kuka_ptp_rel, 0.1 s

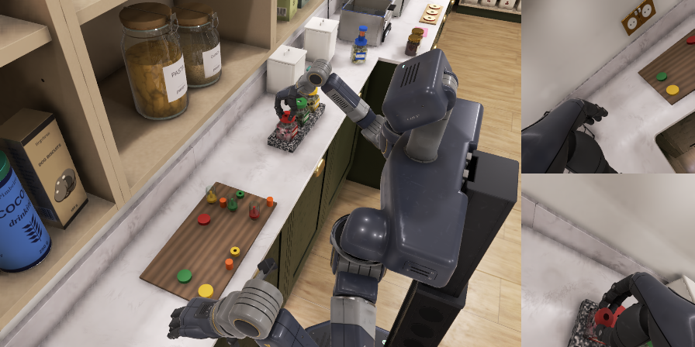R joints 65 61 -48 98 44 -96 19, 506 -402 170, -1 0 -100, 97 -24 -1, 20, tips 15 28 124, 24 62 125, 6 64 125, -10 43 56, -22 41 51. L joints 103 71 -39 110 88 -107 -2, 299 457 259, 0 0 -100, -100 0 0, 96, tips 15 12 123, 21 -106 124, 4 -106 125, -13 -107 122, -28 -104 102. Torso joints 625. Base. Camera 37 760 1047, 32 -66 -68, -90 -44 0

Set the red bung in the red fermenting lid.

R: PTP_REL {A1 0.18, A2 1.00, A3 0.81, A4 -3.29, A5 0.01, A6 1.39, A7 -1.53}
R: GRIP(5.2)
